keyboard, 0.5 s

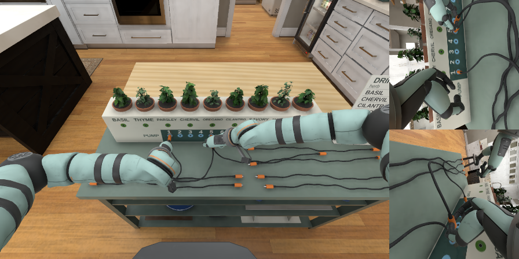R 73 562 398, 1 88 47, -100 0 3, 2, tips 15 29 91, 15 50 92, 6 37 53. L -134 513 326, -58 77 29, -45 0 -89, 8, tips 14 -25 90, 15 -54 91, 5 -37 62. Base. Head 0 45. Camera 1410, 0 76 65, 100 0 0

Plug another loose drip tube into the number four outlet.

R> a39 f24 w36 q1 x2 L> a1
